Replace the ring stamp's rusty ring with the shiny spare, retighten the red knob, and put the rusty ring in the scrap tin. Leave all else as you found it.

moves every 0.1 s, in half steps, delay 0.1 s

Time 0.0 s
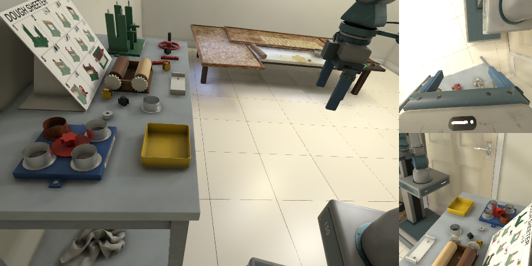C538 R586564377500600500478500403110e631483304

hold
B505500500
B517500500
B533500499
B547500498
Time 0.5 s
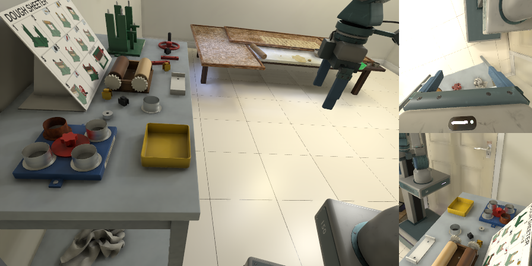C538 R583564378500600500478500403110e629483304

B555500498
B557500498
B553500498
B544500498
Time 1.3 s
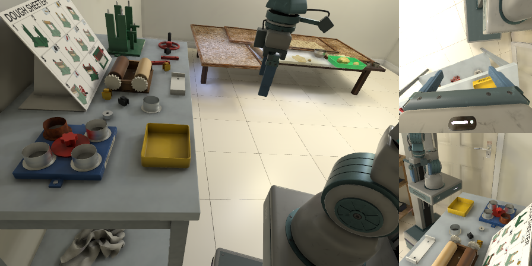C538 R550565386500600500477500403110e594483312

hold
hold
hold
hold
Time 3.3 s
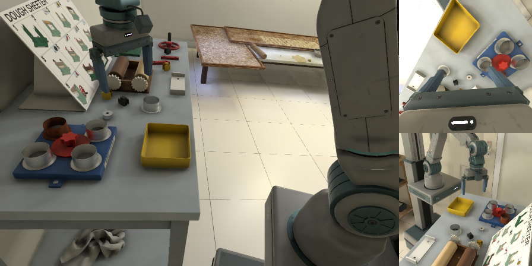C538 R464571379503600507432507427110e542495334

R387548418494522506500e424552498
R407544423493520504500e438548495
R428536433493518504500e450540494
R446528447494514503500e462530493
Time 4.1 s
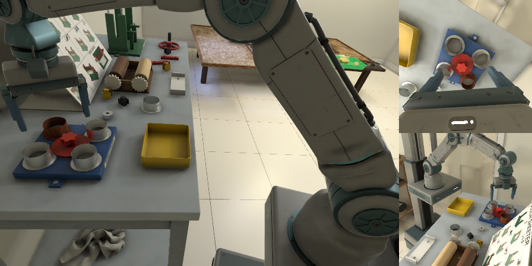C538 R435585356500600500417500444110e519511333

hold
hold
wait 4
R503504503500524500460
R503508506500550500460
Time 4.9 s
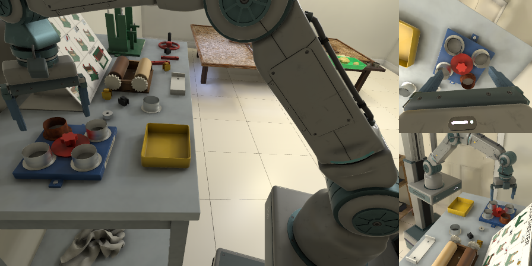C538 R435585356500600500417500444110e519511333

R502516510500582500460
R500520511499604499476
R503524514499618499500
R503524514500620497500
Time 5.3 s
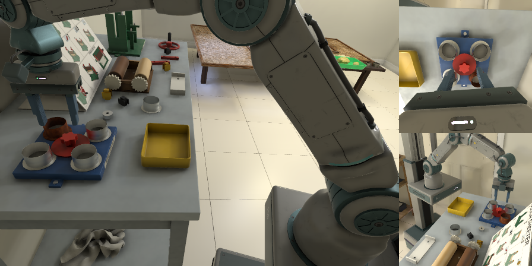C538 R435588358500600500400500493050e518512331

R503524514500620497500
R500524511500620500500
R502526507500620500500
R501530504500620497500
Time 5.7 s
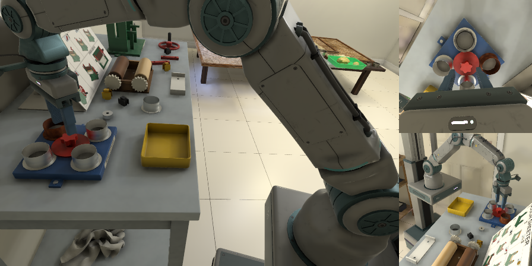C538 R436593361500600500430500571050e515514327

R500536503500620497500
R500536503500616500500
R501530501500600500500
R501524501500580497500e483520472
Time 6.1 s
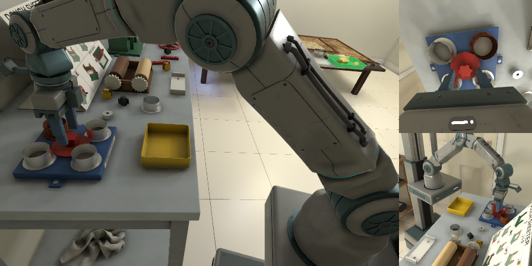C538 R436599361500600500508500600050e512517322

R500518500500550497500e483522469
R499512499500520500460
R500506500501504501460
R501500501500500500464
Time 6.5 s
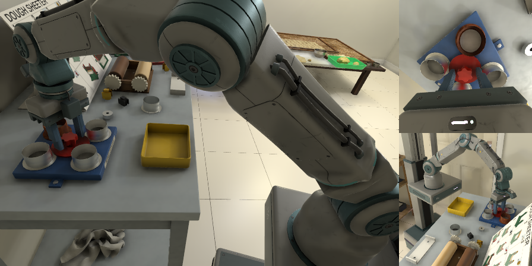C538 R436603361500600500545500589036e509521317

R503500503500500500500
R501500504
hold
hold
R501500504500466500500
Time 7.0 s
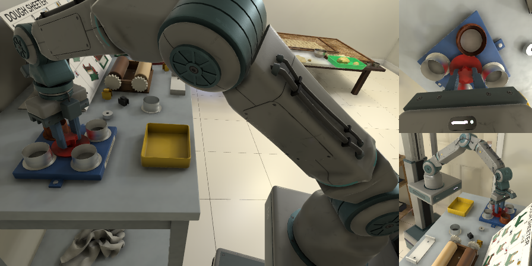C538 R436603361500600500546500589030e509521317

R501500504501428501500
R501500504501396501500
R501500504500380503500
R501500504500374503500
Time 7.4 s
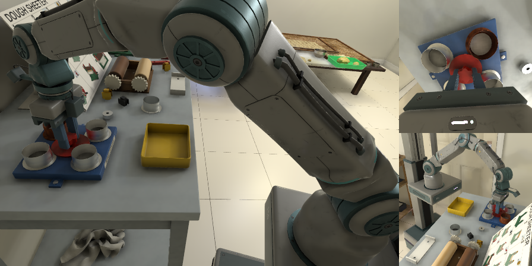C538 R436603361500600500505500600030e510520320

R501498504500374503500
R501498504500372503500
R501498504500372503500
R501498504500372503500
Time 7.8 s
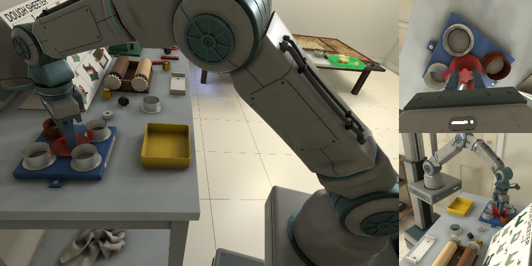C538 R436603361501600500426500567030e512518325

R501498501500372503500
R501496501500372503500
R500496503500372503500
R500496503500374503500
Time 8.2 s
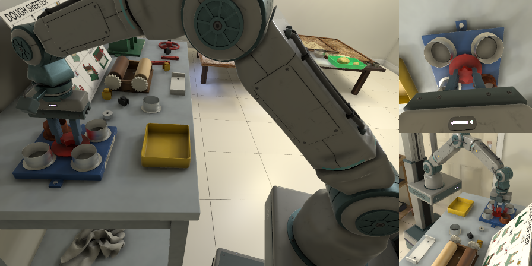C538 R436604361501600501401501483030e514516331

R500496503499374504500
R500496503497372503500
R500496503497372503500
R500494503499372501500
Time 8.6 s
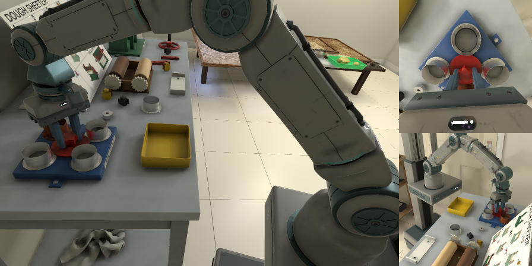C538 R436604361501600501451501413030e516516337

R500494503500374503500
R500494503499374504500
R500494503499374501500
R500494503499374501500
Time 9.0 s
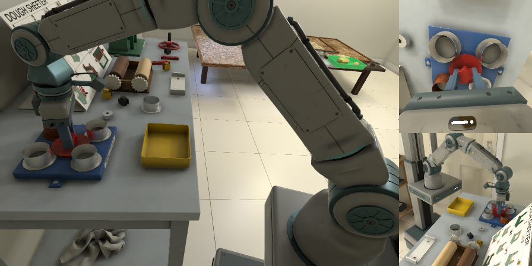C538 R436604361501600501538500408030e518516343

R500494503499374501500
R500492503500374503500
R500492503499374501500
R500492503499376501500
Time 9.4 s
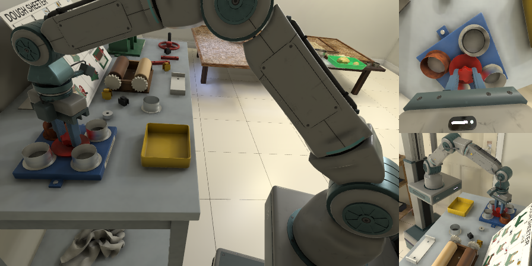C538 R436604361501600501596499473030e519518349

R500492503500376503500
R500492503500374503500
R500492503500376503500
R500492503500390503500
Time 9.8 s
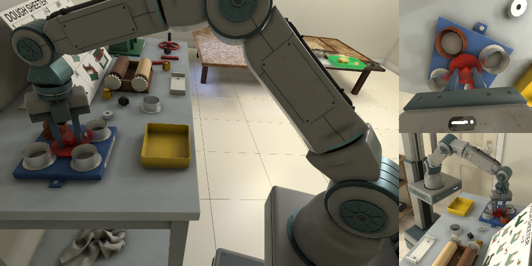C538 R436604361501600500581499558030e520520355

R500490503499410501500
R500490503499446501500
hold
hold
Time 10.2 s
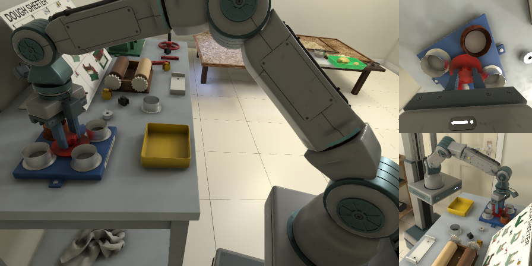C538 R436604361501600501531499595030e521522359

R500492503499500501500
hold
hold
R500492503499502501522
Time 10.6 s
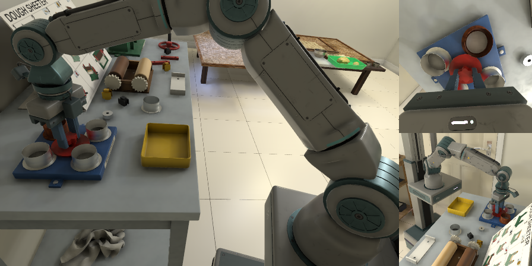C538 R436604361501600500529499596030e521522359

hold
hold
hold
R501500499500506500500
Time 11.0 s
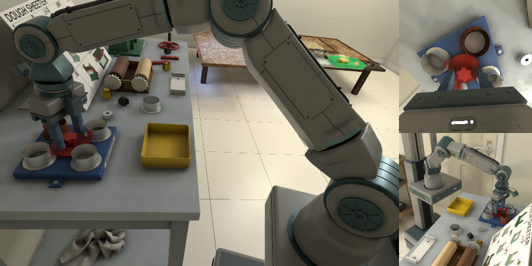C538 R436603362500600500530500595052e522522360

R501500499500540500500
R499500499500580500500
R500500500500608500500
R500498500500620500500e498488479
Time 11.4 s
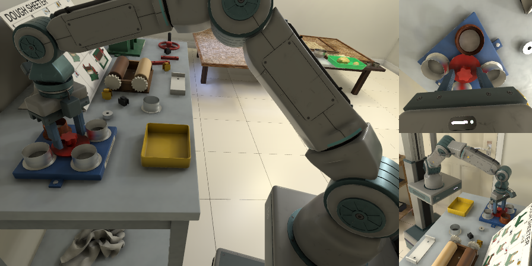C538 R436603361500600500555500584052e521521358

R500500500499624499500
R500502500499624499500
R500500500499626499500
R501498499500626500500
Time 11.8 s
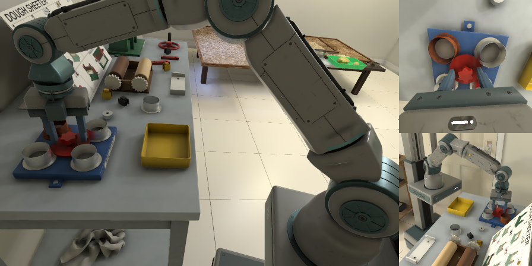C538 R436603361500600500599500512052e520519353

R500500500500624500500
R500500500500624497500
R500500500499626499500
R500502500499626499500
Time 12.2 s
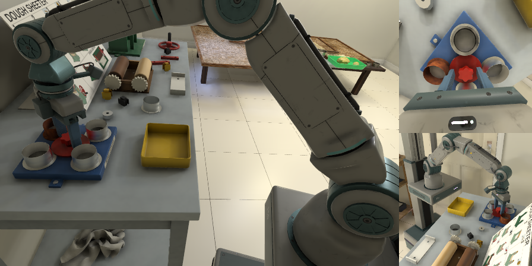C538 R436603361500600500571500430052e519517346

R503500500499624499500
R500500500499624499500
R500500500500626497500
R500500500500626497500
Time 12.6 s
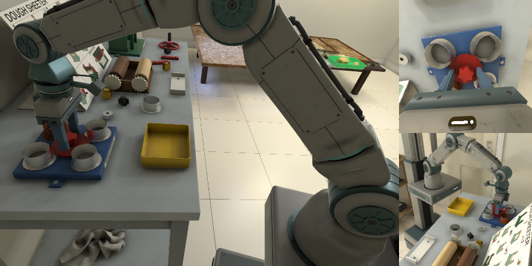C538 R436603361500600500489500401052e517516340

R500500500499624499500
R500500500500624500500
R500500500501624499500
R500502500500626497500
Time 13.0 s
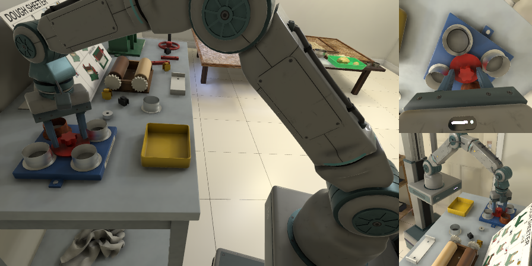C538 R436603361500600500416500446052e515516334

R500502500499626499500
R500502500499624499500
R501500499500624497500
R500500500500626497500
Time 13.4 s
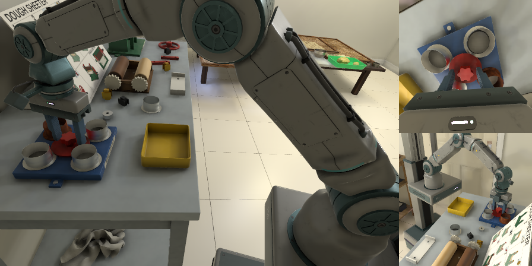C538 R436603361500600500405500533052e513517328

R500500500501626499500
R500500500500624500500
R500502500500624500500
R501502501500618497500
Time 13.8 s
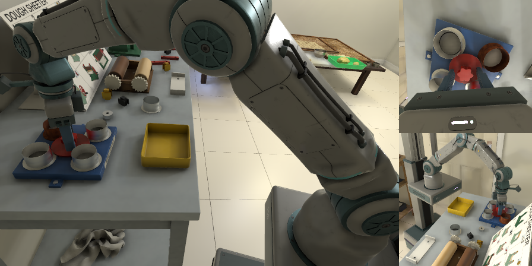C538 R436603361500600500467500594052e511518322

R501502501500586497500
R500500500500548500460
R500500500500520500460
R500500500500506500460
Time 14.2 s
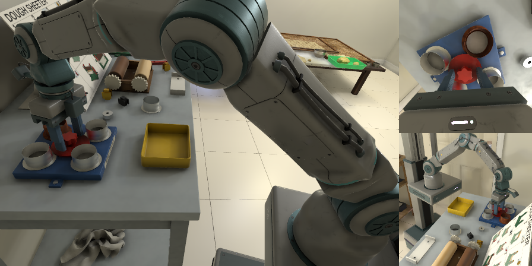C538 R436603361500600500528500596041e509520318

hold
R500500503500492500500
R501498504500464500500
R501498504501432501500
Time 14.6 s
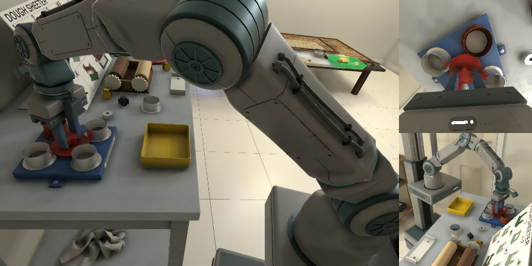C538 R436603361500600500529500596030e509520318

R501498504501404501500
R500498503500386503500
R500498503500378503500
R500498503500376503500
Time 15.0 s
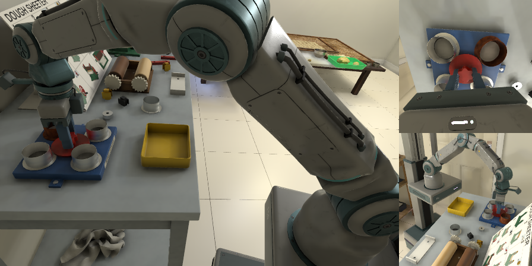C538 R436603361501600500469500595030e511519322

R500496503500376503500
R501496501500376503500
R501496501499378504500
R501496501500378503500
